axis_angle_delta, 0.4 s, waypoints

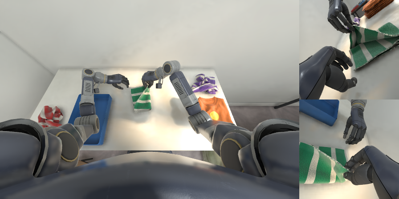R 497 15 106, 2 5 -100, 35 94 5, 0, tips 14 39 125, 23 52 126, 4 52 126, -13 47 121, -28 49 109. L 527 186 55, 8 -37 -93, -19 91 -37, 30, tips 15 -24 124, 21 -69 125, 4 -69 125, -13 -70 122, -27 -72 109. Base. Head 0 62. Camera 99 1 666, 47 0 -88, 0 -100 0

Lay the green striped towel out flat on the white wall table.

right position: 0.0 0.0 0.0; rotation: -0.30 0.32 0.90 0.1; gripper: 0.0; thumb: 0.3 2.1 -0.8; index: -0.2 -1.1 -0.4; middle: 0.1 -0.7 -0.3; ring: 0.0 0.0 0.0; little: 0.0 0.1 0.0
left position: 0.0 -4.0 -1.0; rotation: 0.55 0.12 -0.83 1.1; gripper: 3.0; thumb: 0.0 0.0 0.0; index: 0.0 0.0 0.0; middle: 0.0 0.0 -0.1; ring: 0.1 0.0 0.0; little: 0.0 0.0 0.0
base: 0.0 0.0 0.0
